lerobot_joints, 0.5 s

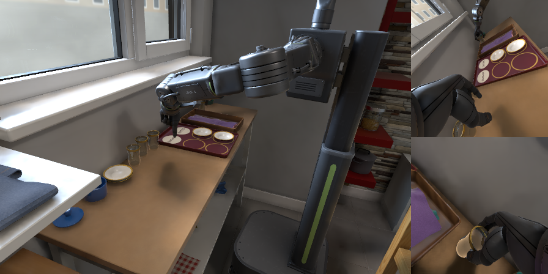R joints 67 42 -88 78 53 -41 38, 626 -212 62, 0 0 -100, 97 23 0, 38, tips 13 14 104, 20 64 105, 5 65 105, -8 34 51, -18 33 46. L joints 60 91 -78 107 115 -44 -51, 420 379 152, 0 -1 -100, -62 79 0, 21, tips 13 -16 105, 13 -63 106, 5 -37 63, -8 -34 55, -18 -33 50. Torso joints 747. Base. Camera -35 1045 514, 40 -81 -43, -88 -47 5
{"right_j1.pos": 66.6, "right_j2.pos": 42.3, "right_j3.pos": -87.8, "right_j4.pos": 78.4, "right_j5.pos": 52.7, "right_j6.pos": -41.1, "right_j7.pos": 37.8, "right_grip.pos": 47, "right_thumb_x.pos": 12.9, "right_thumb_y.pos": 13.9, "right_thumb_z.pos": 104.4, "right_index_x.pos": 20.0, "right_index_y.pos": 64.3, "right_index_z.pos": 105.4, "right_middle_x.pos": 5.4, "right_middle_y.pos": 64.8, "right_middle_z.pos": 104.9, "right_ring_x.pos": -8.3, "right_ring_y.pos": 33.5, "right_ring_z.pos": 51.2, "right_little_x.pos": -17.6, "right_little_y.pos": 33.3, "right_little_z.pos": 46.3, "left_j1.pos": 60.2, "left_j2.pos": 90.7, "left_j3.pos": -78.5, "left_j4.pos": 106.9, "left_j5.pos": 114.6, "left_j6.pos": -44.5, "left_j7.pos": -51.1, "left_grip.pos": 26, "left_thumb_x.pos": 13.0, "left_thumb_y.pos": -16.2, "left_thumb_z.pos": 104.6, "left_index_x.pos": 12.7, "left_index_y.pos": -62.8, "left_index_z.pos": 105.6, "left_middle_x.pos": 5.4, "left_middle_y.pos": -36.7, "left_middle_z.pos": 62.7, "left_ring_x.pos": -8.0, "left_ring_y.pos": -33.9, "left_ring_z.pos": 55.2, "left_little_x.pos": -17.7, "left_little_y.pos": -32.6, "left_little_z.pos": 49.8, "t1.pos": 746.9, "forward.pos": 0.0, "left.pos": 0.0, "turn_left.pos": 0.0}

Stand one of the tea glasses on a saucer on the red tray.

{"right_j1.pos": 67.0, "right_j2.pos": 42.8, "right_j3.pos": -87.6, "right_j4.pos": 79.8, "right_j5.pos": 52.2, "right_j6.pos": -42.1, "right_j7.pos": 38.7, "right_grip.pos": 29, "right_thumb_x.pos": 13.5, "right_thumb_y.pos": 23.4, "right_thumb_z.pos": 102.7, "right_index_x.pos": 19.3, "right_index_y.pos": 59.8, "right_index_z.pos": 105.0, "right_middle_x.pos": 5.4, "right_middle_y.pos": 59.8, "right_middle_z.pos": 103.9, "right_ring_x.pos": -8.2, "right_ring_y.pos": 34.4, "right_ring_z.pos": 47.9, "right_little_x.pos": -17.9, "right_little_y.pos": 34.4, "right_little_z.pos": 43.0, "left_j1.pos": 60.2, "left_j2.pos": 90.7, "left_j3.pos": -78.5, "left_j4.pos": 106.9, "left_j5.pos": 114.6, "left_j6.pos": -44.5, "left_j7.pos": -51.1, "left_grip.pos": 26, "left_thumb_x.pos": 13.3, "left_thumb_y.pos": -16.3, "left_thumb_z.pos": 104.6, "left_index_x.pos": 12.7, "left_index_y.pos": -62.8, "left_index_z.pos": 105.6, "left_middle_x.pos": 5.4, "left_middle_y.pos": -36.6, "left_middle_z.pos": 62.0, "left_ring_x.pos": -8.0, "left_ring_y.pos": -33.9, "left_ring_z.pos": 55.2, "left_little_x.pos": -17.5, "left_little_y.pos": -32.6, "left_little_z.pos": 49.9, "t1.pos": 747.0, "forward.pos": 0.0, "left.pos": 0.0, "turn_left.pos": 0.0}
